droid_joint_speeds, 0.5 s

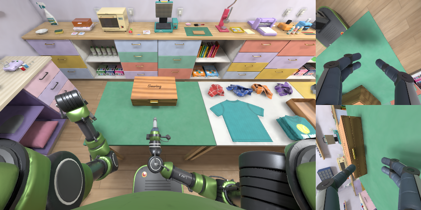R joints -69 -20 121 -96 -68 -98, 398 16 894, 87 0 -50, -50 0 -87, 60, tips 0 -39 145, 12 38 147, -12 38 147. L joints 24 9 138 -16 -110 -167, 414 402 962, 0 0 -100, 67 74 0, 33, tips 0 26 145, 12 -25 146, -12 -24 146. Torso joints 538. Base. Head 0 55. Camera 104 1 1533, 57 0 -82, 0 -100 0

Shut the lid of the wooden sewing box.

done
